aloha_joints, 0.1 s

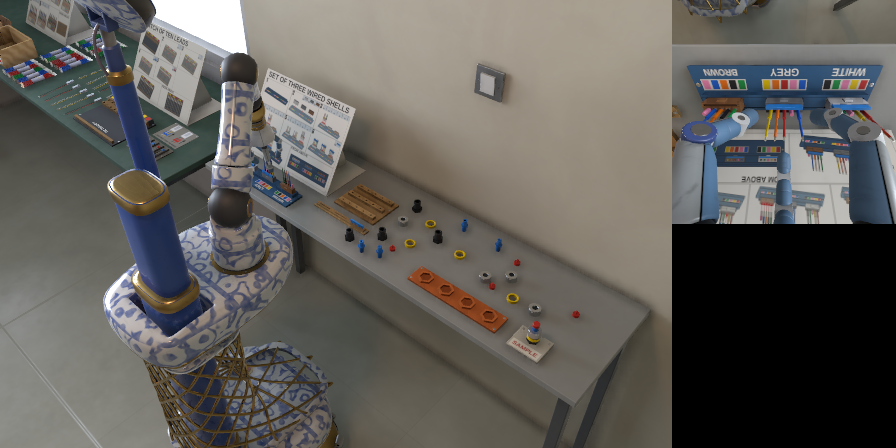R joints -33 34 13 105 -22 38 1, 430 313 869, 14 -1 -99, 50 86 7, 66, tips 0 -41 147, 36 21 147, -35 20 147. Torso joints 516. Base. Camera -623 -1099 2099, 52 55 -66, 70 -72 -4
[-0.575, 0.601, 0.233, 1.826, -0.384, 0.663, 0.020, 0.47, 0.000, -0.041, 0.147, 0.036, 0.021, 0.147, -0.035, 0.020, 0.147, 0.516, 0.000, 0.000, 0.000]

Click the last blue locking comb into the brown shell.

[-0.572, 0.595, 0.236, 1.825, -0.381, 0.672, 0.016, 0.47, 0.000, -0.041, 0.147, 0.036, 0.021, 0.147, -0.035, 0.020, 0.147, 0.516, 0.000, 0.000, 0.000]
